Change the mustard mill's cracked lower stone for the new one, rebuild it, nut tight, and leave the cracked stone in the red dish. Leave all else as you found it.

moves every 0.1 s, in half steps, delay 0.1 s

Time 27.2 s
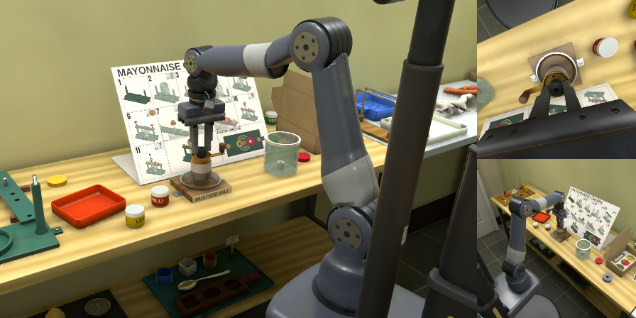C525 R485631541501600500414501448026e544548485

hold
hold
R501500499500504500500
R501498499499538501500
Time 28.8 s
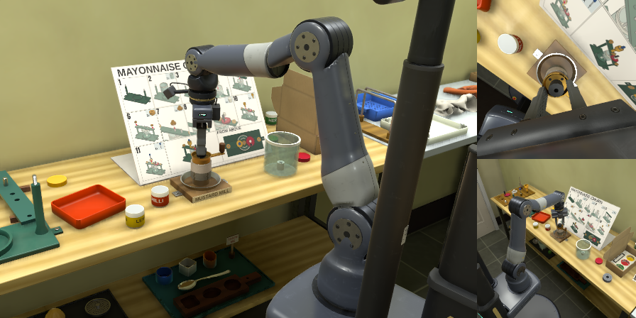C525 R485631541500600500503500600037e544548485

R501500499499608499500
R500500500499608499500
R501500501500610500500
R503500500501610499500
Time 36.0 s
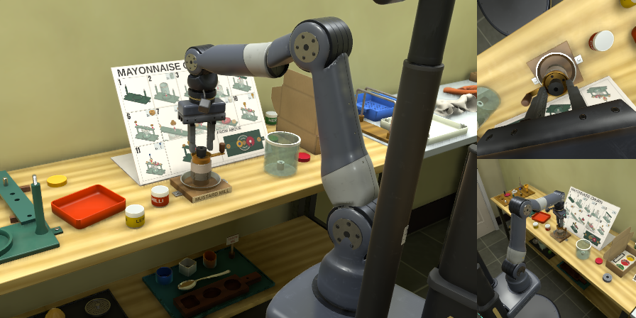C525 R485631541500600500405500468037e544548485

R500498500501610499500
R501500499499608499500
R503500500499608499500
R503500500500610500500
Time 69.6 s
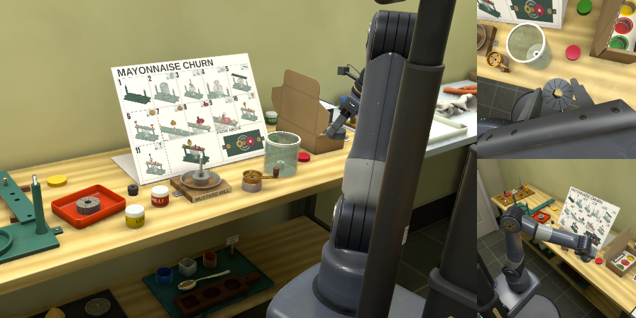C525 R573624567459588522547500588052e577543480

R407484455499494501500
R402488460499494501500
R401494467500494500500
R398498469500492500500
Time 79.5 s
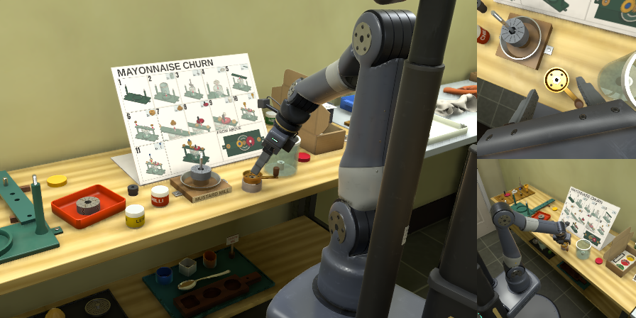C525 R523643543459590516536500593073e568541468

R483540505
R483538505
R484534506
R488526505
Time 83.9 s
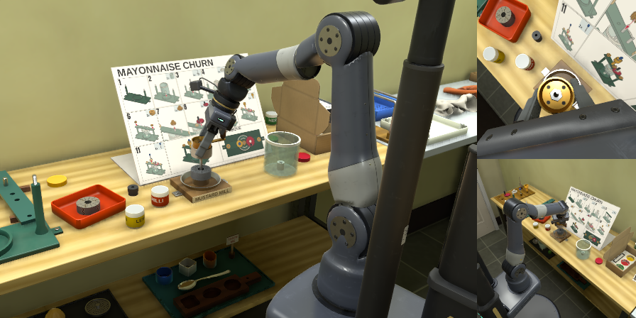C525 R483632541457590496492500600053e555544481

R503530500
R503528500
R503524500
R503518500
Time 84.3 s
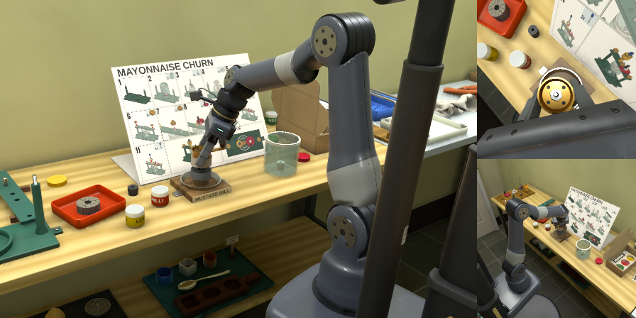C525 R483638541457590496492500600053e553545483

R503512500
R503504500
hold
hold
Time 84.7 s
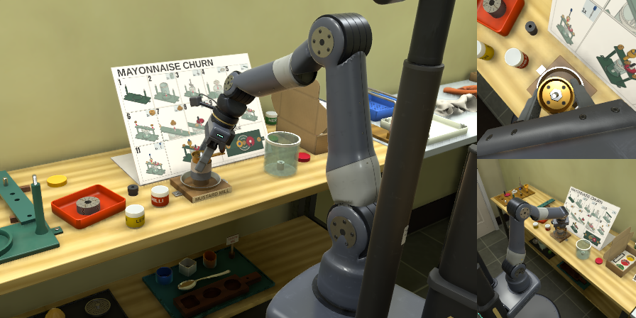C525 R483641541457590497492500600053e553546484

R503498500
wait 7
R503498500500500500521
hold
hold
hold
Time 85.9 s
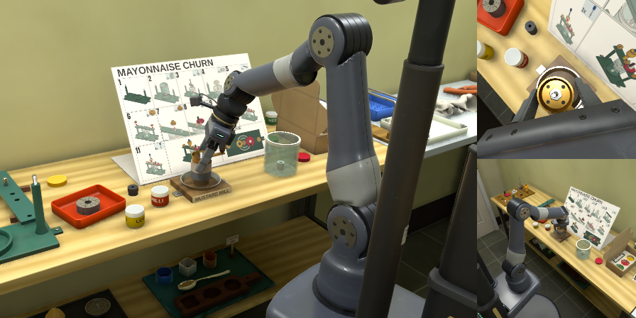C525 R483641541457590497492500600071e553546484

R501498499
R506488500
R514476501
R521462502
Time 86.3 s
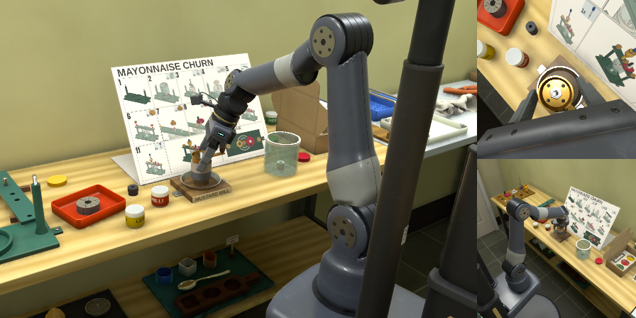C525 R484640541457590496492500600074e553545484

R523452501
R520448501504496499500
R506450497507490496474
R471466492515478489500
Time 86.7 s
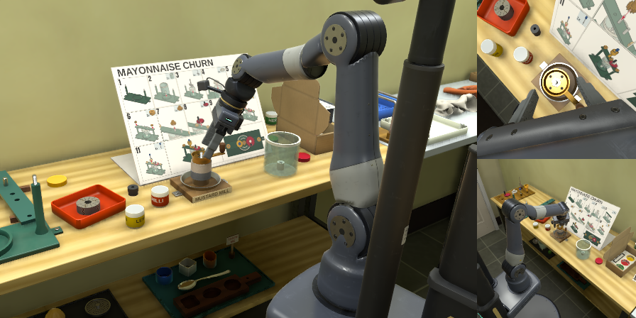C525 R488629541458591498490498599073e557543479

R437488485522466482500
R420510481526458478500
R417524481524454475500
R417534481518452475500
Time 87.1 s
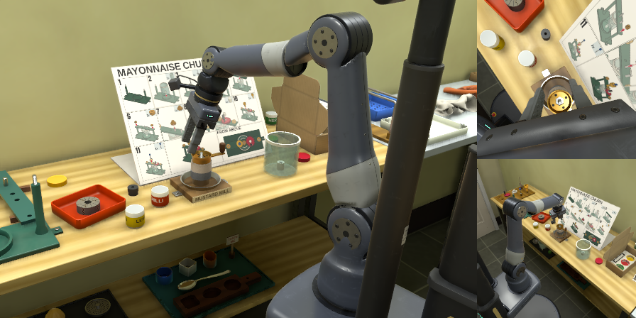C525 R474628538471596503463486592048e551545480

R419538480514452476500
R420540479509452478500
R423542479504452477500
R429540482499456479500
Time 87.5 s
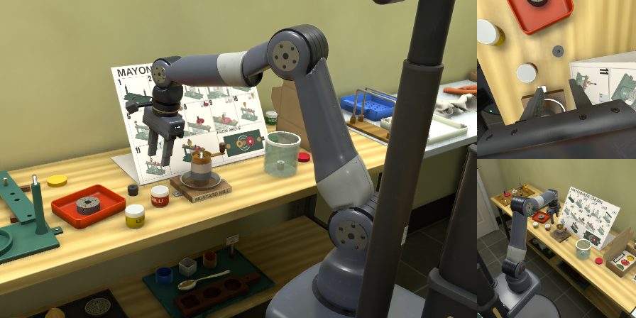C525 R456637533488599504430488571048e533552485

R434534482498460483500
R455522487498470489500
R472514490497482494500
R489506497499492499500
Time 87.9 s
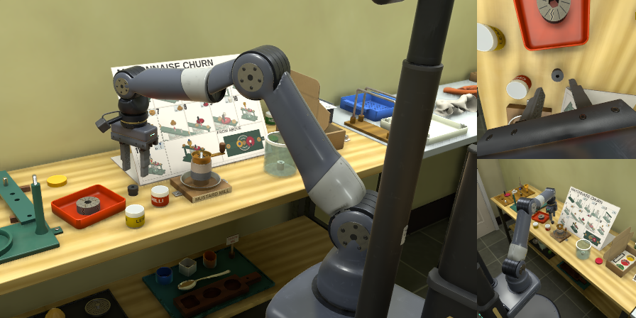C525 R443644530500600501413499550048e517564489

hold
hold
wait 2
R503496500
hold
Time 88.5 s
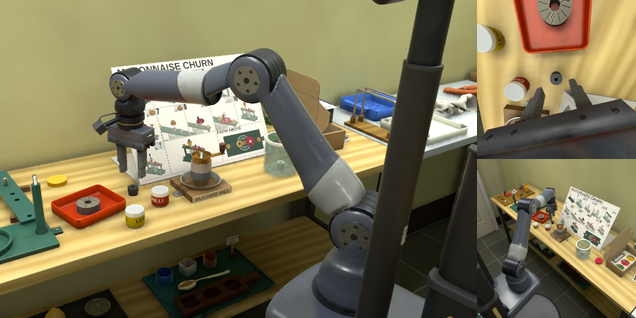C525 R442644530500600501412500548048e515566490

hold
R501500499
R501512499
R503526497499500499500
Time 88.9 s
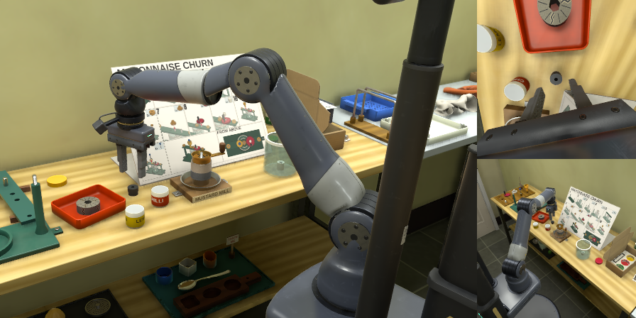C525 R442645530500600501412499548048e515566490

R503534500
R503536500
R503534500
R501528499
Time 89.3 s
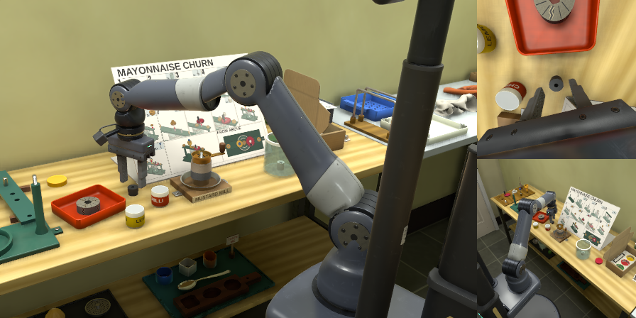C525 R442652530501600500412501548048e513568491

R501516499
hold
hold
R503496500499500501470
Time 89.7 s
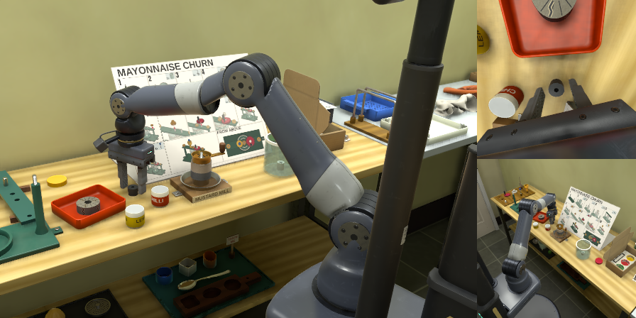C525 R442655530501600500412500548048e513569491

hold
R503498500
hold
hold
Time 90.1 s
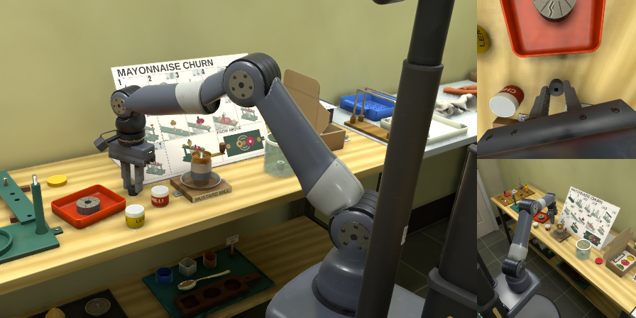C525 R442655530500600499412500548027e513569491

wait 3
R503486500
R506470500501498501500
R524456505501484501500
R543450512500470500500
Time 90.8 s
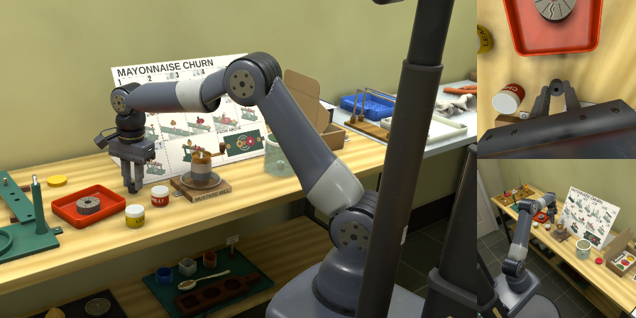C525 R443653530500600500412500547026e514568491

R562444516500456500500
R573442520500448500500
R578438520500444500500
R580440519500442500500
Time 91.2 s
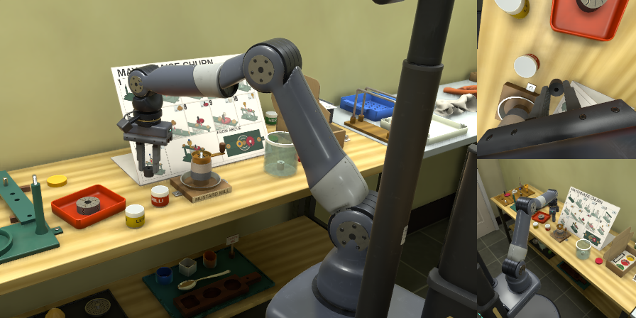C525 R454641533499600500402500519026e524559489

R581442520500442500500
R581448520500442500500
R581462520500444500500
R577476518501450499500
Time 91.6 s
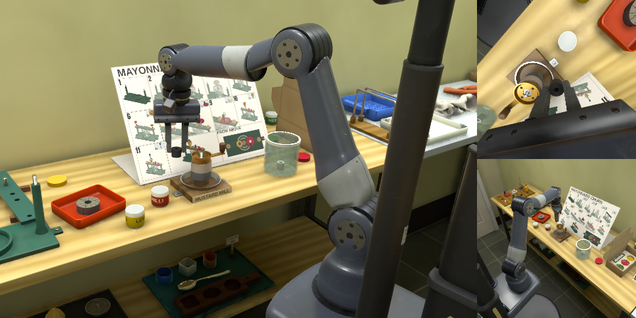C525 R471629537499600500403499476026e537551486

R560488515501462499500
R538496509499476499500
R518498505
R507500502500496500500
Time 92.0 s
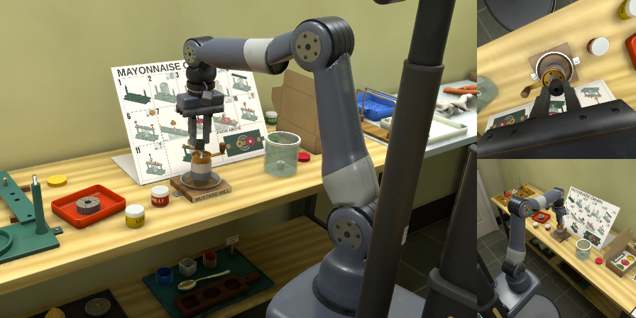C525 R484626540500600500414500449026e545548484

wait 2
R500498500
hold
R501502499
R501510499
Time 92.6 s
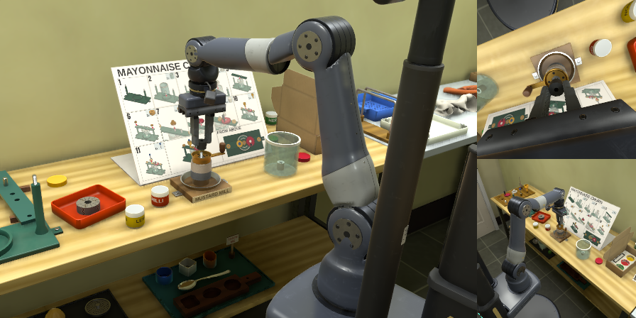C525 R485626541500600500415500447026e545548484

R501514499
R501512499
R501510499
R501510499
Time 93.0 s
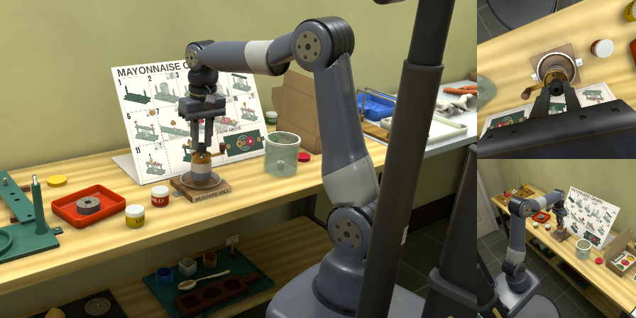C525 R485628541500600500415500447026e545548484

R501508499
hold
R501500499
hold
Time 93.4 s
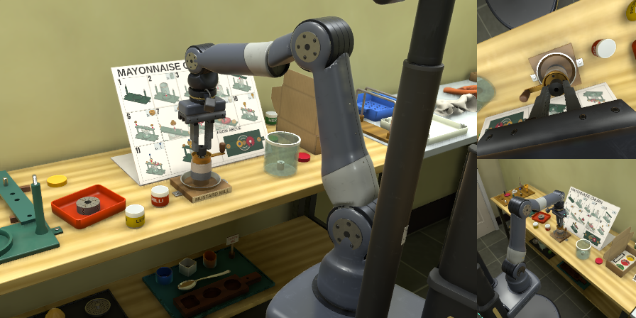C525 R485630541500600500415500447026e545548485

hold
R501504499
R501508499500508500500
R501506499500546500500
R501504499500588500500
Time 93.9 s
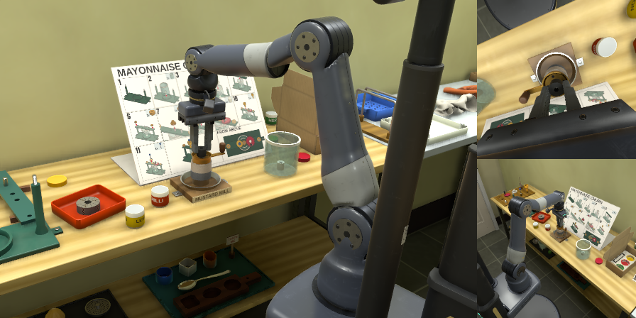C525 R485631541500600500412500453026e544548485

R501504499500606500500
R501504499500610500500
R501504499500612500500
R500504497499612499500
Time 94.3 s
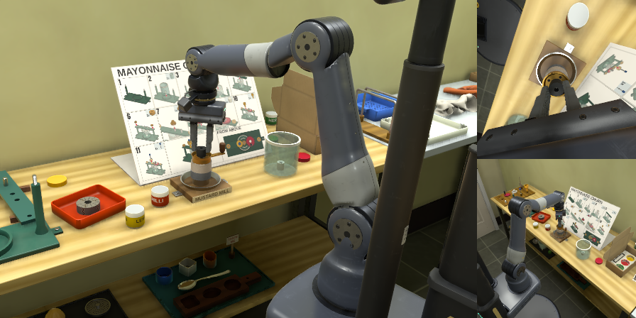C525 R485631541500600500404500528026e544548485

R500504497499610499500
R500504497500610500500
R500504497499612499500
R499504499499612499500
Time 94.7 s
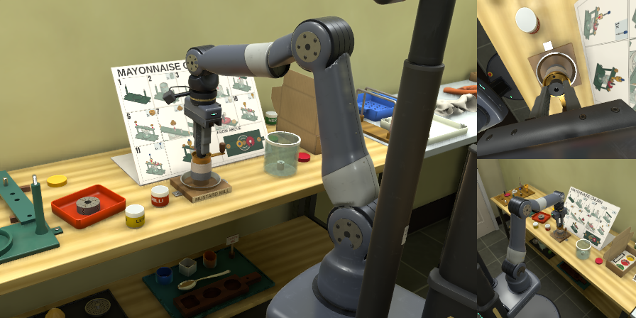C525 R485631541500600500455500589026e545548485

R499504499500612500500
R499504499500612500500
R500504500500612500500
R500504500500610500500
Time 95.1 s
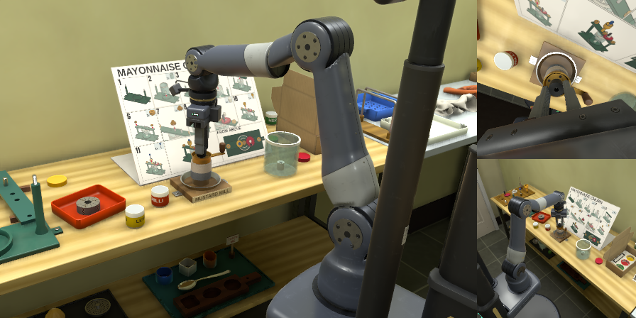C525 R485631540500600500536500593026e544548485

R500504500500612500500
R500504500500612500500
R500504500500612500500
R500504500500610500500
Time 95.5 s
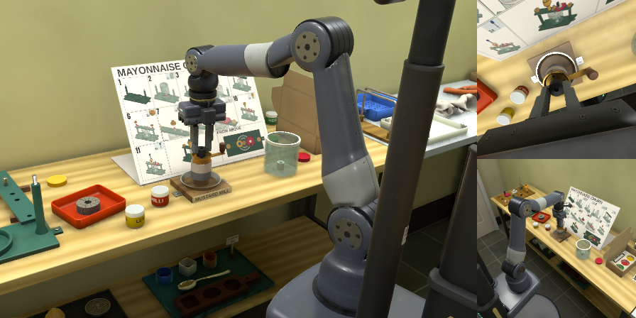C525 R485631540500600500593500537026e544548485

R500504500500610500500
R500504500500612500500
R501504501499612499500
R501504501499610499500
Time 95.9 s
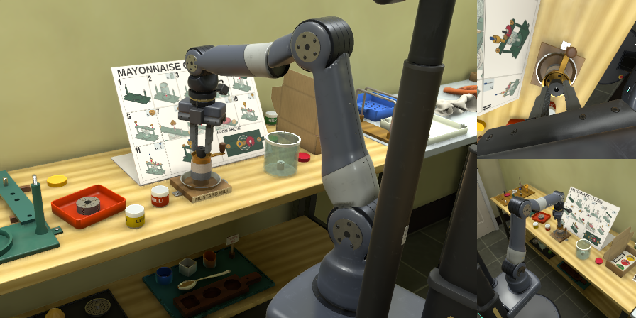C525 R485631540500600500591500457026e544548485

R501504501500610500500
R503504500500612500500
R503504500499610499500
R503504500499612499500
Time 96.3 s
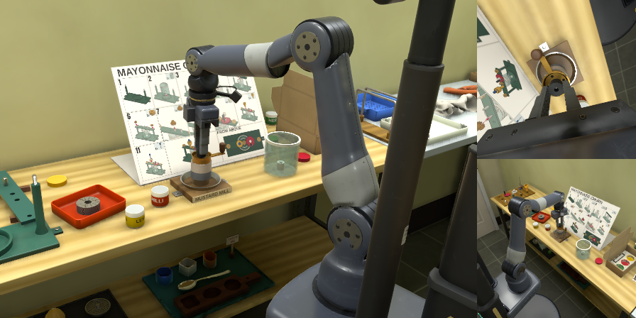C525 R485631540499600500531500405026e544548485

R503504500499612499500
R501504499499602499511
R501504499499564499500
R503502500500524500500
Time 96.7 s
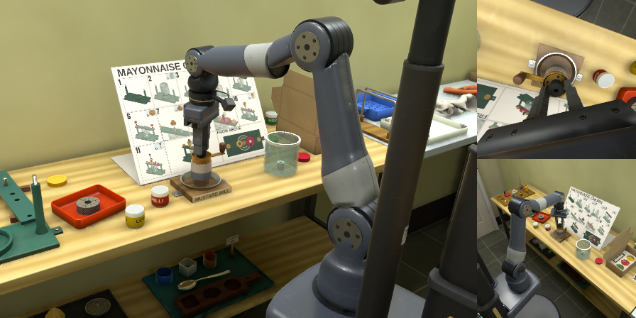C525 R485632540500600500457500410035e544548485

R503498500
R503498500500492500500
R500498500500454500500
R500498500500414500500
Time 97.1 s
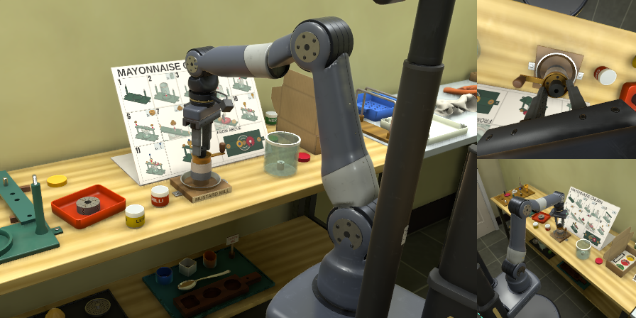C525 R485632540500600500458500409037e544548485

R501498499500394500500
R503498500500390500500
R503498500499390501500
R500498500499390501500
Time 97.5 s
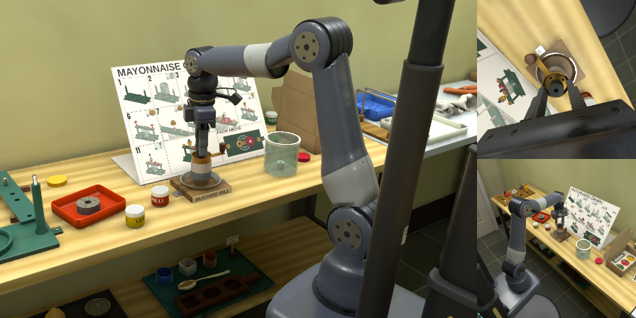C525 R485631540500600500534500406037e544548485

R500500500500390500500
R503500500501390501500
R503498500501390501500
R501498499500390500500
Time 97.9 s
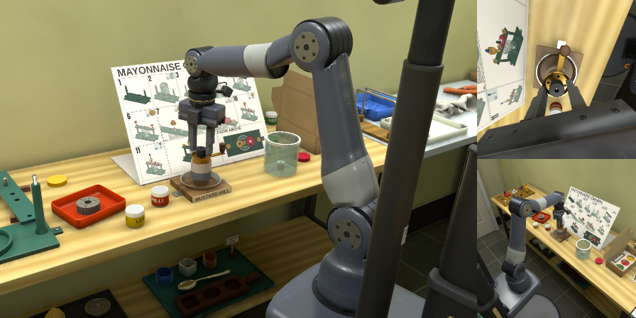C525 R485632541500600500592500461037e544548485

R500500500500392500500
R501500501499392501500
R503498500499390501500
R501498499500392500500
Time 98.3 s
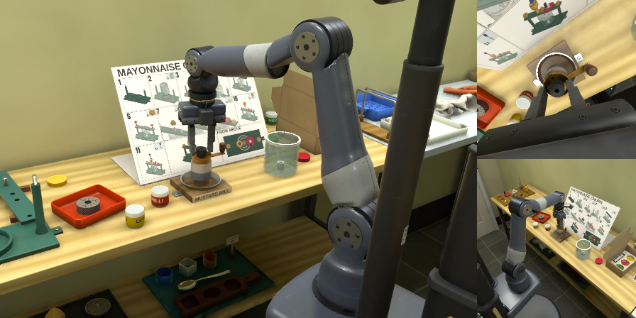C525 R485632541500600500591500541037e544548485

R501498499500392500500
R503498500500392500500
R501498501501390501500
R500498500501390501500
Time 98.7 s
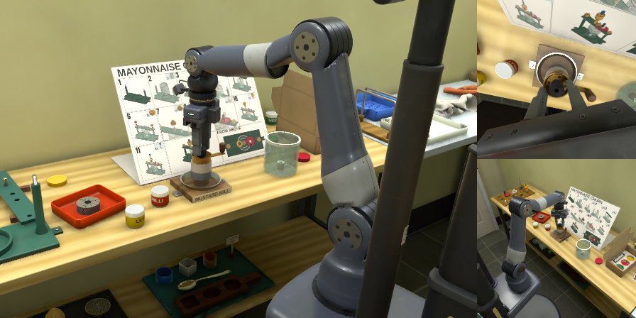C525 R485631541500600500532500595037e544548485

R501500499500390500500
R503500500500390500500
R503498500500388500500
R501498499500390500500
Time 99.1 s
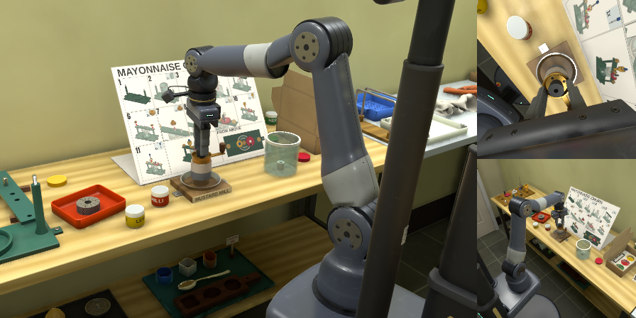C525 R485631541500600500453500588037e544548485

R500498500499390501500
R500498500499390501500
R503498500501392501500
R503500500501390501500
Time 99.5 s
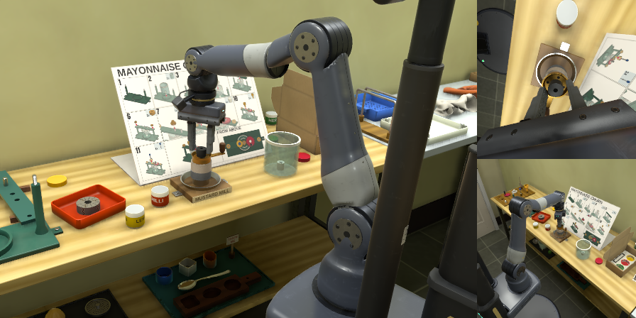C525 R485631541500600500403500525037e544548485

R501500499500390500500
R500500500500398500500
R503498500500436500500
R503498500500478500500
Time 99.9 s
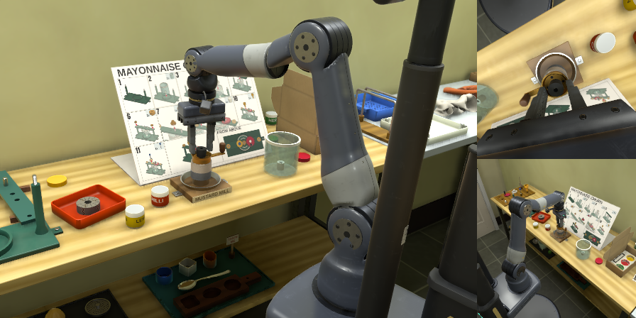C525 R485631541500600500413500451037e544548485

hold
R501498499500500500480
hold
hold
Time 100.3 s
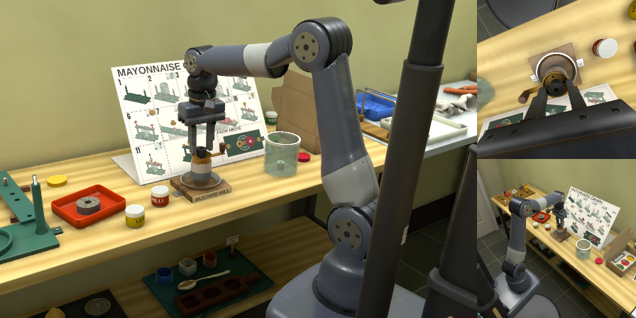C525 R485631541501600500415500447033e544548485

hold
R500500500
hold
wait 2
R500500500500546500500
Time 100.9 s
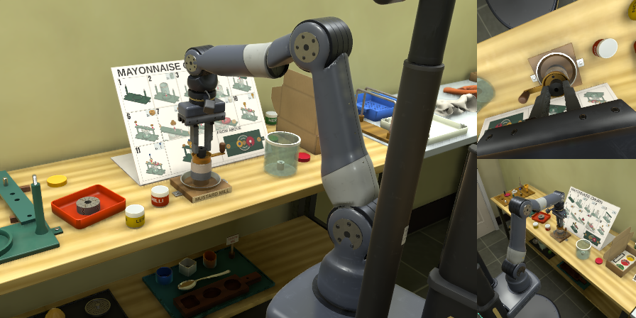C525 R485631541501600500415500448026e544548485

R500500500500592500500
R500500500500608500500
R500500500500612500500
R500500500500610500500
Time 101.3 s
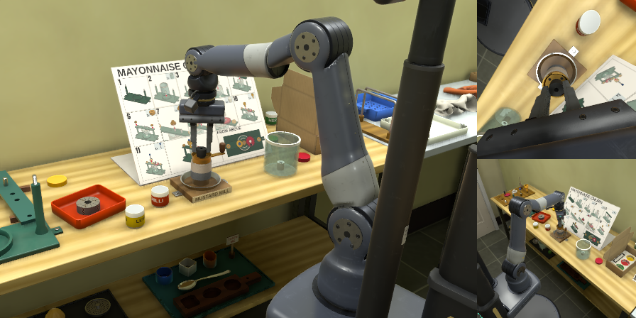C525 R485631541500600500400500509026e544548485

R500500500500610500500
R500500500500612500500
R500500500500612500500
R500500500500610500500
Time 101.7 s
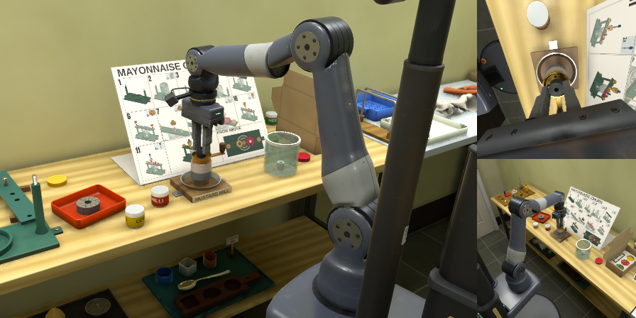C525 R485631541500600500439500579026e544548485

R500500500499610499500
R500500500499610499500
R499500501499610499500
R499500501500610500500
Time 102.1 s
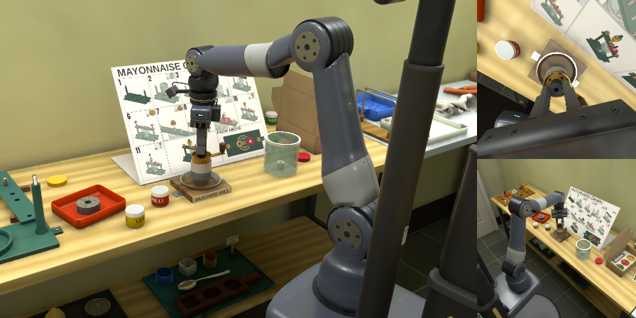C525 R485631541500600500516500599026e544548485

R499500501500610500500
R499500501500610500500
R499500501500612500500
R499500501500612500500
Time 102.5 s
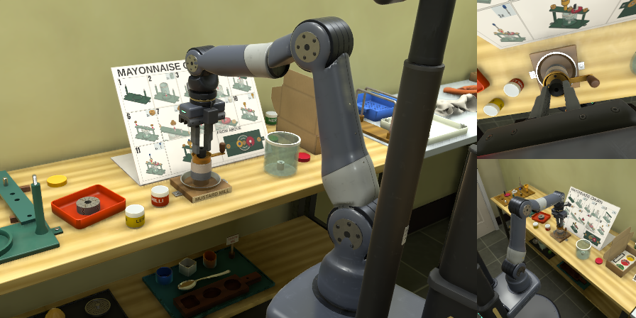C525 R485631540500600500583500556026e544548485

R500500503501610499500
R500500503501612499500
R500500503500610500500
R500500503499610499500
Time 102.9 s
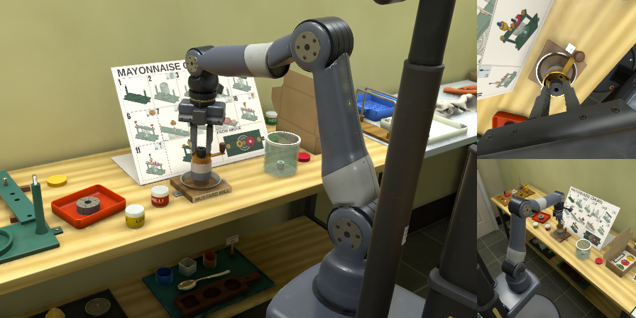C525 R485631540500600500597500477026e544548485

R501500501499610499500
R501500501500610497500
R501500501500612497500
R501500501500612500500
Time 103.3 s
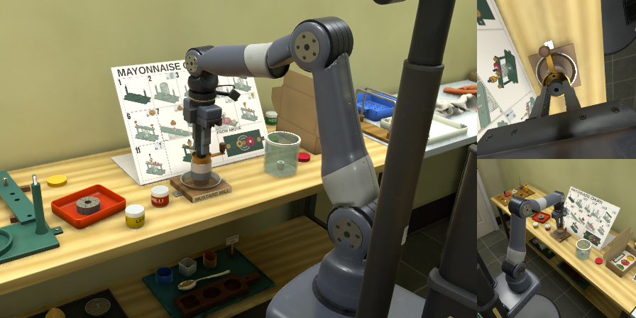C525 R485631540500600500549500413026e544548485

R501500501500610500500
R501500501499608499500
R501500501500602500511
R501500501500566500500
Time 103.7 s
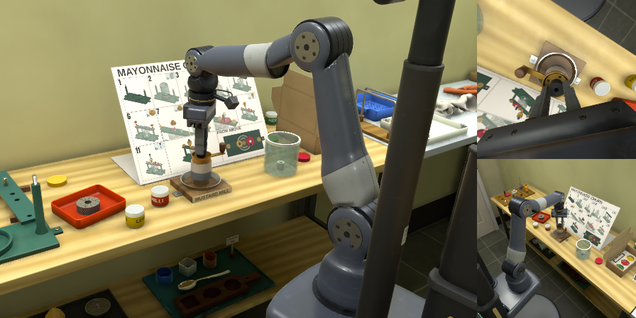C525 R485631541500600500470500405026e544548485

hold
hold
R501498499500492500500
R501498499500454500500
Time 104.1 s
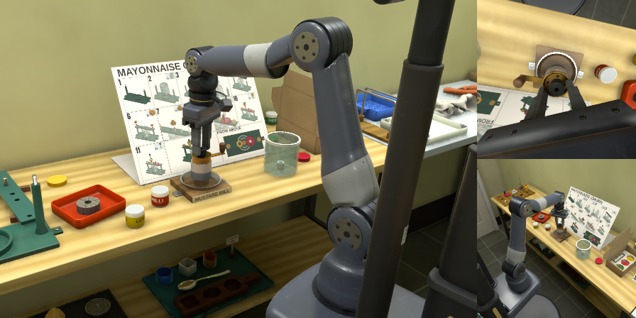C525 R485632541500600500453500412037e544548485

R501498499500414500500
R501498499500394500500
R501500499500390500500
R503500500499390501500
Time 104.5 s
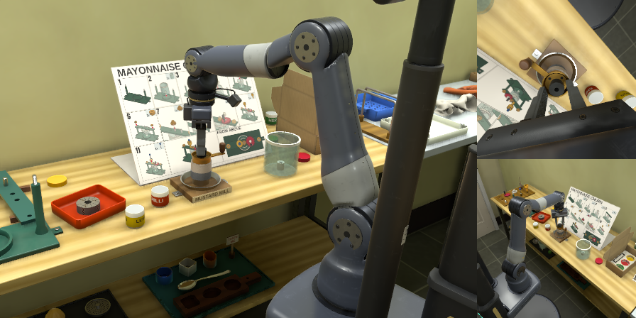C525 R485631541500600500514500401037e544548485

R503500500499390501500
R501498501500390500500
R500498500501390501500
R501498499499392501500
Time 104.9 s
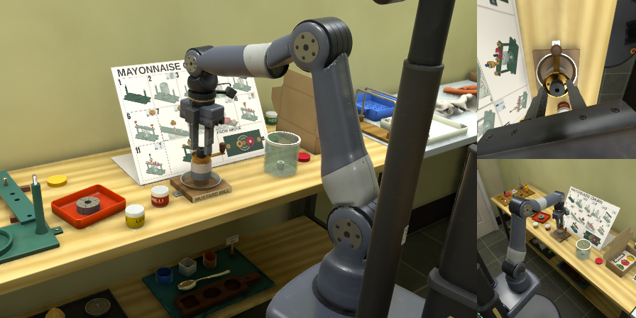C525 R485631541500600500582500443037e544548485

R501498499500390500500
R503500500500392500500
R501500499500390500500
R501500499499390501500
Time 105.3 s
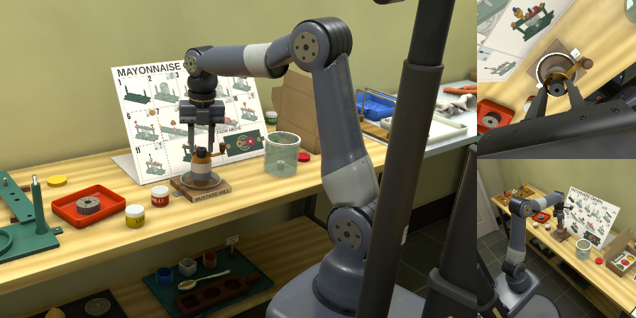C525 R485631541500600500598500522037e544548485

R501498499499392501500
R503498500501392501500
R501498501501390501500
R501500501500390500500
